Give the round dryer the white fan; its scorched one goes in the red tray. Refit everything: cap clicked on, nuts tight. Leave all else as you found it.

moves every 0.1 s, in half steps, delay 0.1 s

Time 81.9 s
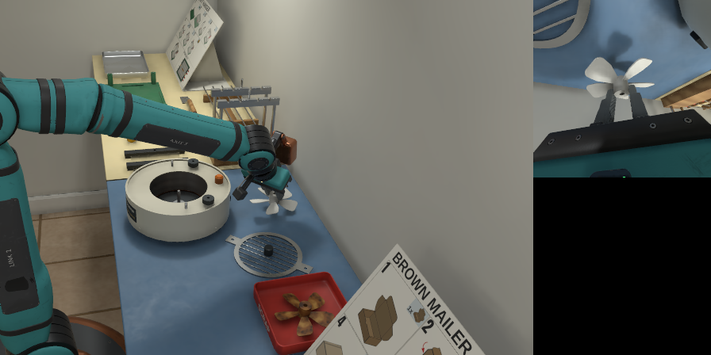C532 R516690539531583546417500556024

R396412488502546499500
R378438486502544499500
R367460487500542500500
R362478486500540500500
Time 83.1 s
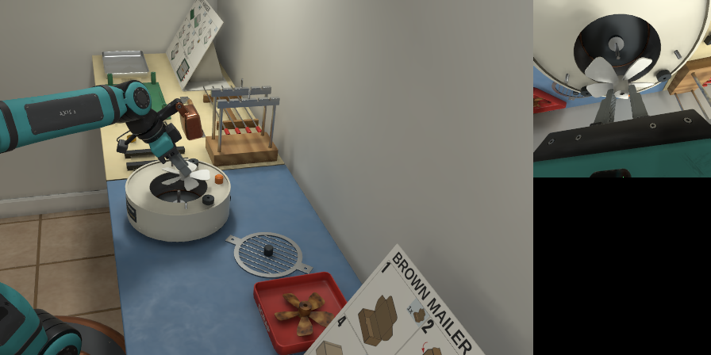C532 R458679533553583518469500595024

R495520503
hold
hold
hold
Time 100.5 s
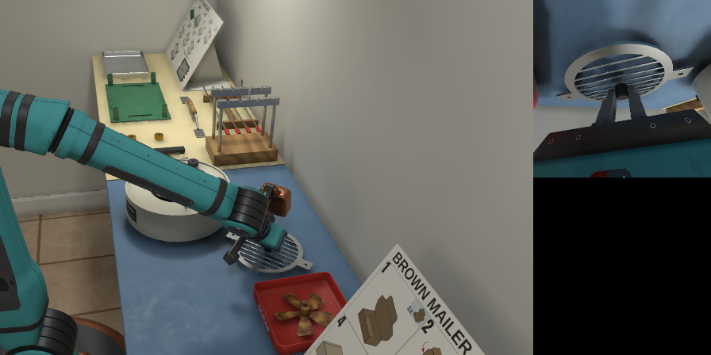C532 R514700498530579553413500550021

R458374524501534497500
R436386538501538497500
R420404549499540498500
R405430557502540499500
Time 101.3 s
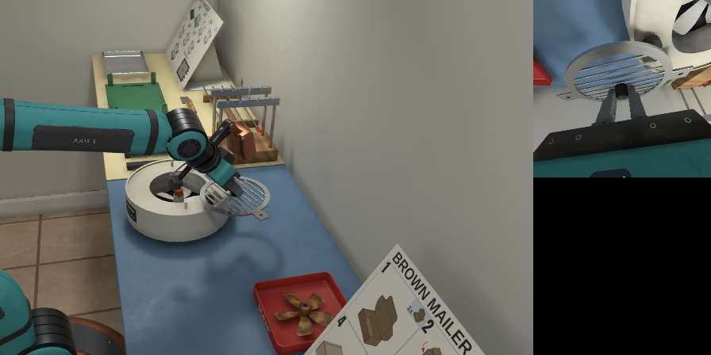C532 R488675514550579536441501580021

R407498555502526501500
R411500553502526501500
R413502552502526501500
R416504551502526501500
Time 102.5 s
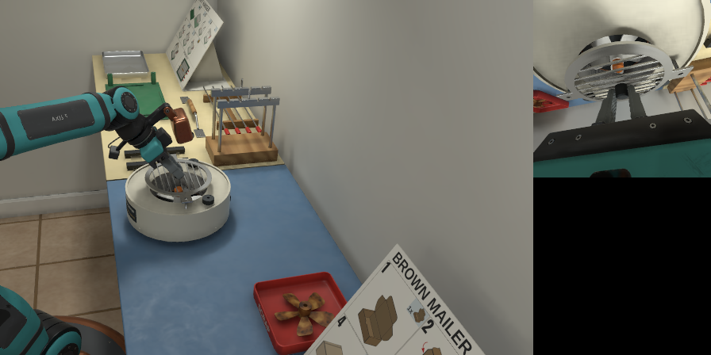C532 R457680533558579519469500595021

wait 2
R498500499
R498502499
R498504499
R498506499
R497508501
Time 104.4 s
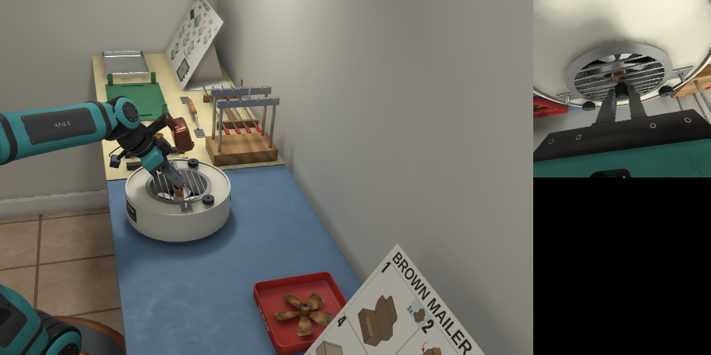C532 R457687533558579519469500595021

R498500499500502500519
hold
hold
R497500501500500500500
hold
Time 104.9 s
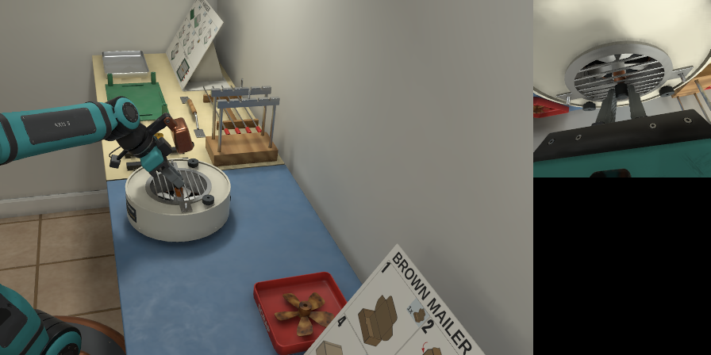C532 R457687533558579519470500595021

hold
hold
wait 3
R498476499
R500458500496496499500
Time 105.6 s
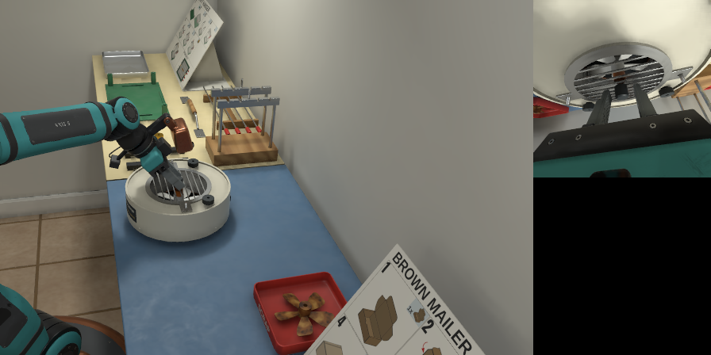C532 R457686533558579519469500595040

R499448504479472500500
R499456508458442499500
R501468515441420500500
R503476521436408500500
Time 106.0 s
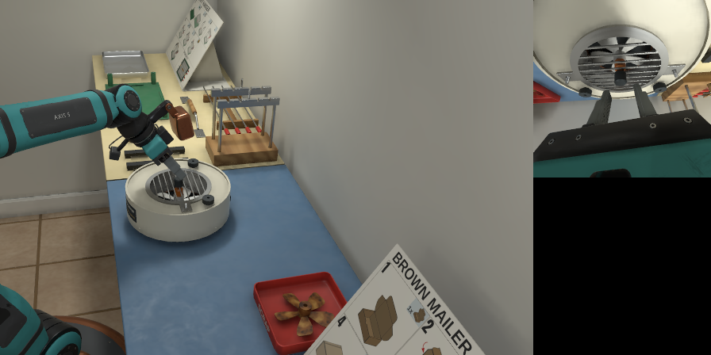C532 R457679534554583518447517583040

R504482527435402501500
R503488527439398503500
R503490526440394503500
R504492528443392505500
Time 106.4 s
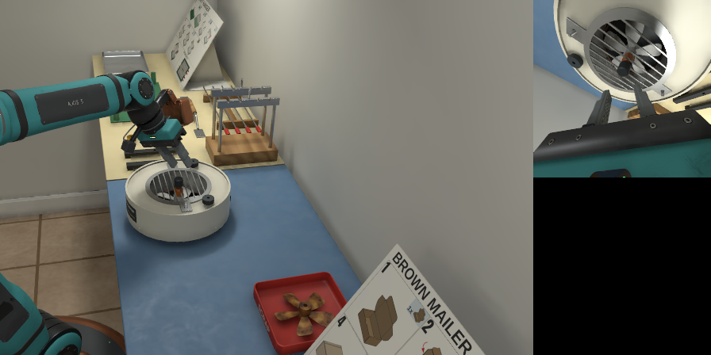C532 R458676538543589514412538530040

R506496530444388504500
R507496533448386507500
R506500536451382509500
R507498537454380509500
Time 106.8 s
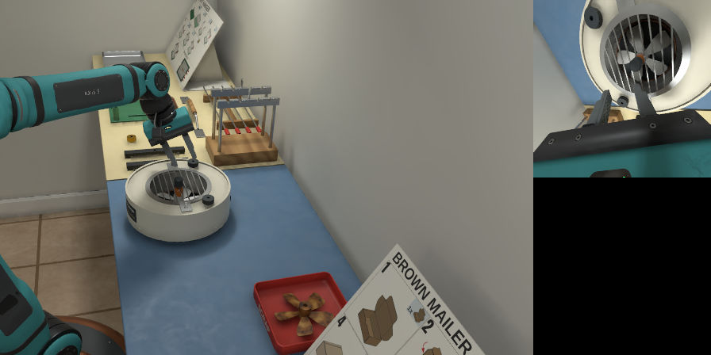C532 R459676544532594511415533459040

R509500537459380511500
R508500536462380511500
R507502534467376514500
R503502531469374515503
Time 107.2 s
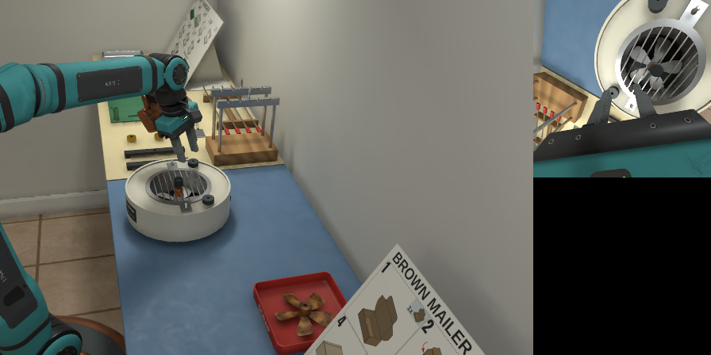C532 R460676550520598507462514408040

R503504529474372515500
R504504530479370517500
R505510530482376518500
R505514527487390516500
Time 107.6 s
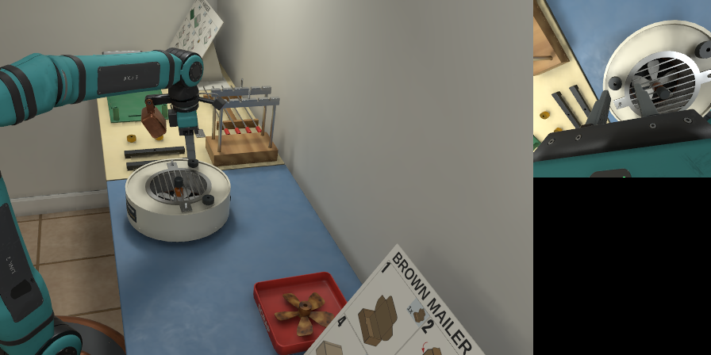C532 R461678555506600503534500406043

R503516520491418512500
R500512512496452507500
R499506502
R498502499
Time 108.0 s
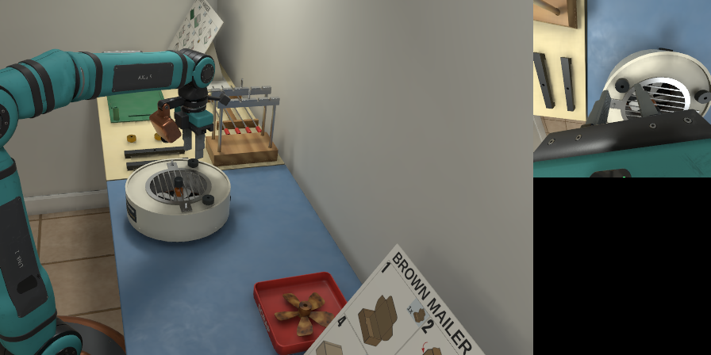C532 R462680558500600500566500425043

hold
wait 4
R498496496
hold
hold
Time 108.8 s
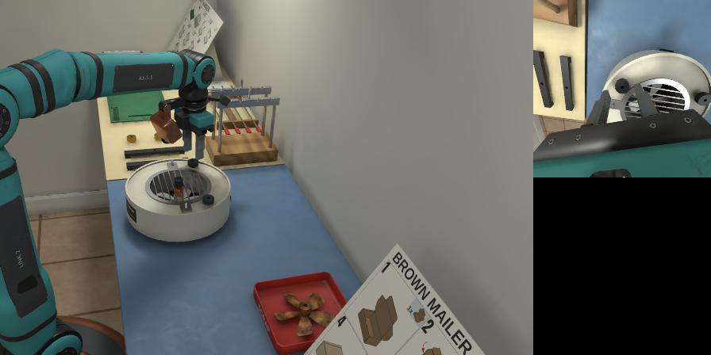C532 R462680558500600500566500425043

hold
hold
R497510497
R497522497
R496534499
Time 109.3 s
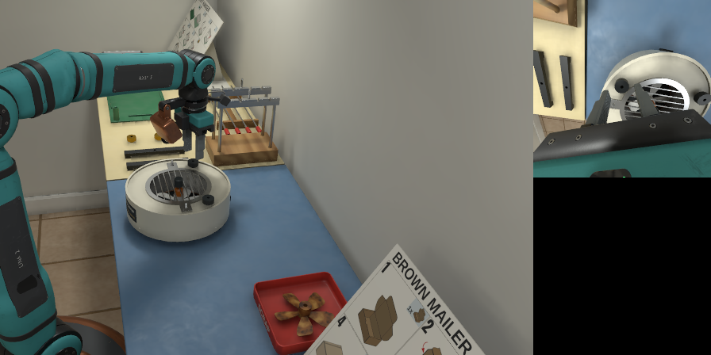C532 R462681558500600500566500425043

R497536500
R499528499
R497518497
hold
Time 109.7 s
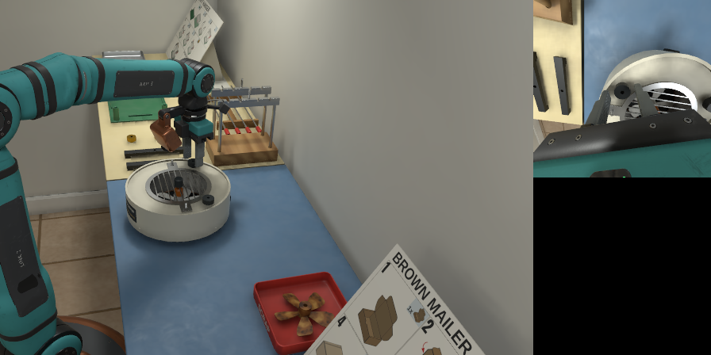C532 R462687558500600500566500425043

R497502497
hold
R499498499500500500474
hold
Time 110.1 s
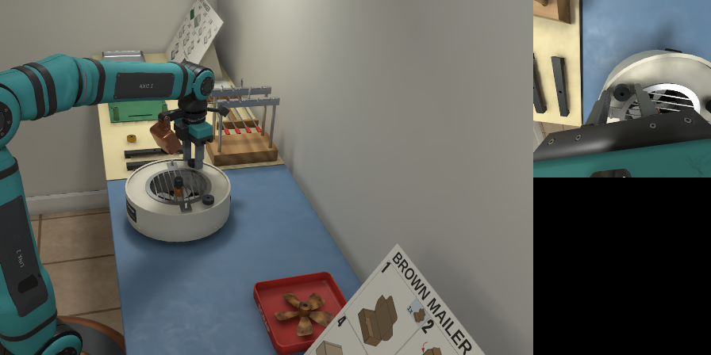C532 R462688558500600500566500425043

hold
hold
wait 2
R499486499
R494472498
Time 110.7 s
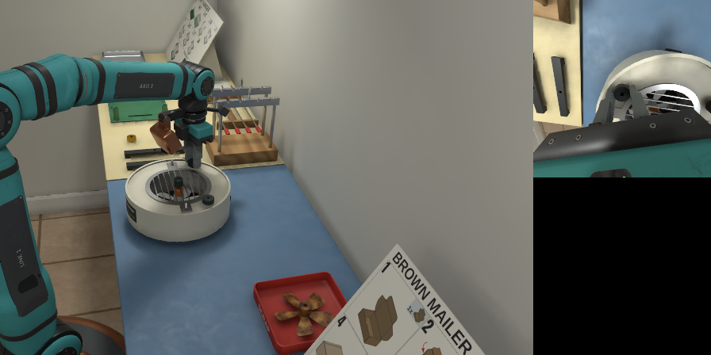C532 R462687558500600500566500425027

R470454495500494500500
R443446492500488500500
R424464489500486500500
R423490489500488500500
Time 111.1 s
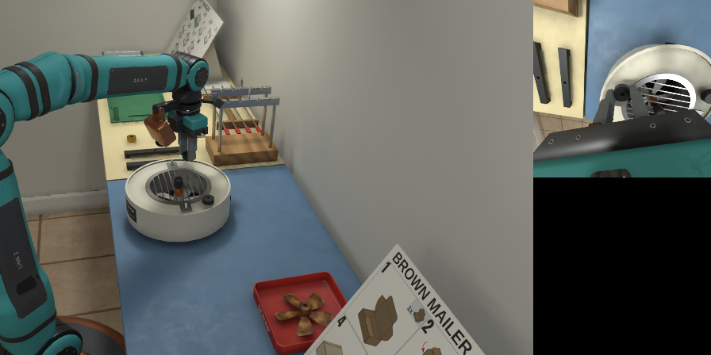C532 R455680557500600500570500428027

R445508491501492501500
hold
hold
hold
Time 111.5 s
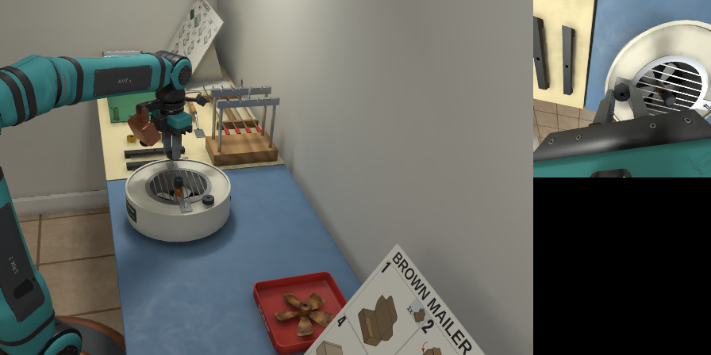C532 R448682556500600500572500431027

R499500499
hold
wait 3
R499500499
R499502499
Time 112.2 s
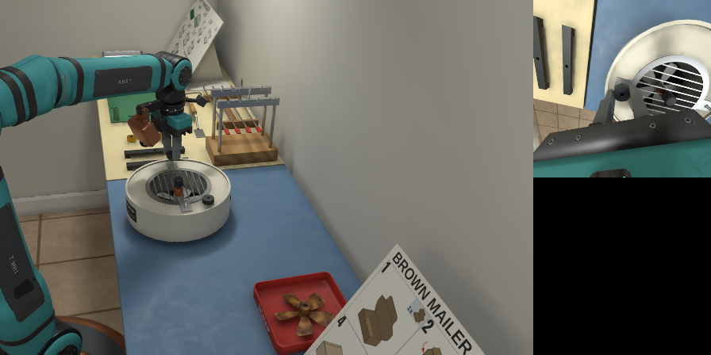C532 R448682556500600500572500431027

R499504499
R499506499
R499508499
R499510499
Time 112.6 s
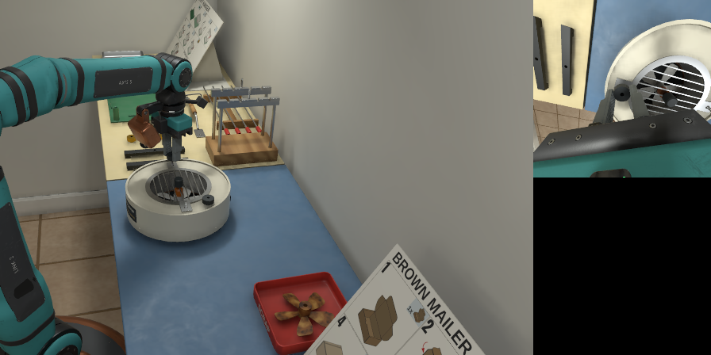C532 R448683556500600500572500431027

R499512499
R499512499
R499512499
R497510497
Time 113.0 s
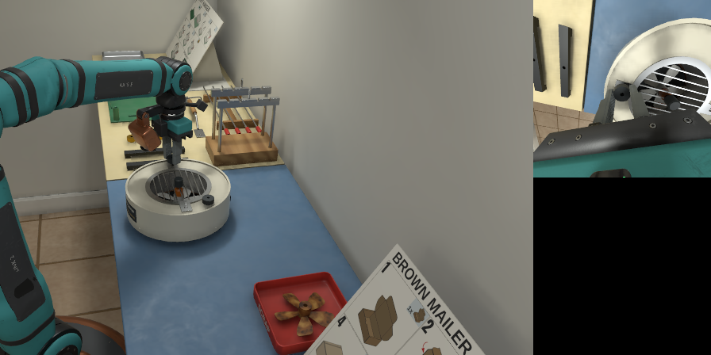C532 R448686556500600500572500431027

hold
hold
hold
R499502499500546500500
R499502499500592500500
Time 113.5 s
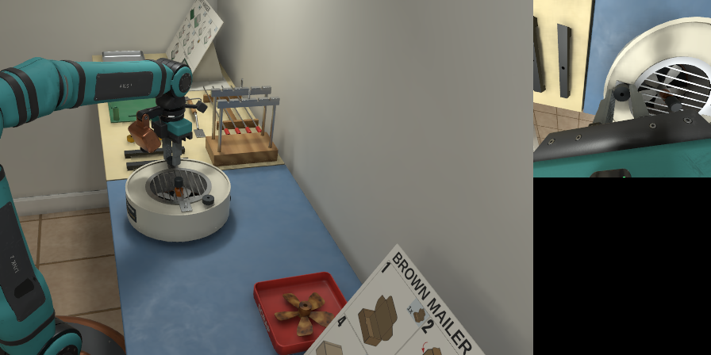C532 R448686556500600500572500430027

R499502499500628500500
R499502497500640500500
R499502497500642500500
R498502498500644500500
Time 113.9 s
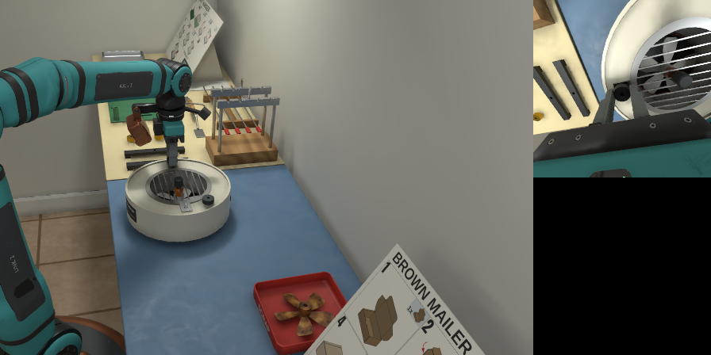C532 R448686556500600500510500401027

R498502496500644500500
R499502496500644500500
R498502496500644500500
R499502496500644500500
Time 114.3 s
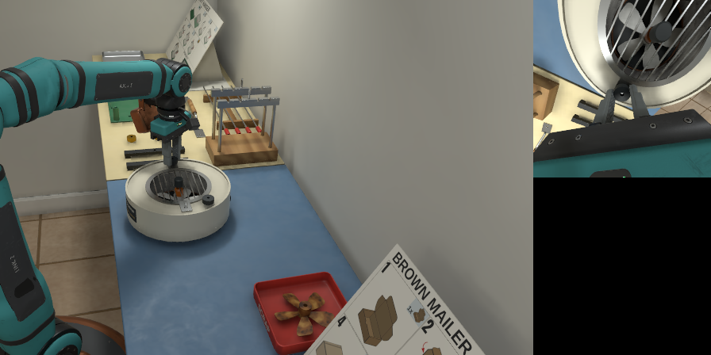C532 R448686556500600500434500425027

R498502496500644500500
R498502496500644500500
R499502496500644500500
R499502496500644500500
